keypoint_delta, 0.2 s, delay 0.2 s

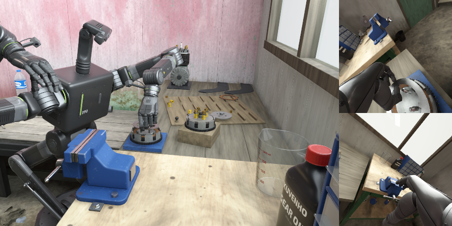R -368 238 820, 30 94 -17, 82 -35 -46, 96, tips 15 -12 123, 21 106 124, 4 106 125, -13 107 122, -28 104 102. L -91 459 1045, 0 100 0, 13 0 99, 5, tips 18 -31 107, 18 -59 108, 6 -44 67, -10 -41 59, -21 -40 54. Base. Camera 541, 1 34 94, 100 -2 0

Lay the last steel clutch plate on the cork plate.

L499501502502501494503501504t500497498i501504498m500500500r500500500l501501500 B500500500
